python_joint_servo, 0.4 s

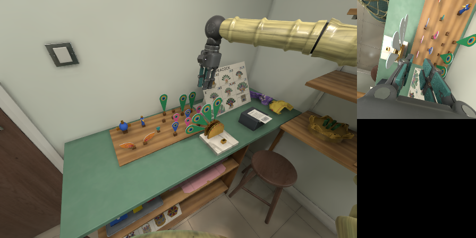R joints 121 34 70 87 -59 -89 -72, 789 -131 287, -7 8 -99, 87 50 -2, 26. Torso joints 497. Base. Head 0 39. Camera 136 -1 597, 78 0 -63, 0 -100 0
arm.servo_j([2.110, 0.600, 1.218, 1.525, -1.026, -1.549, -1.251])
arm.gripper.move(0.026)
torso.move(0.497)
base.move(0.000, 0.000, 0.000)
head.move(-0.002, 0.679)

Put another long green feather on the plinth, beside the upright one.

arm.servo_j([2.033, 0.426, 1.197, 1.337, -1.063, -1.502, -1.280])
torso.move(0.496)
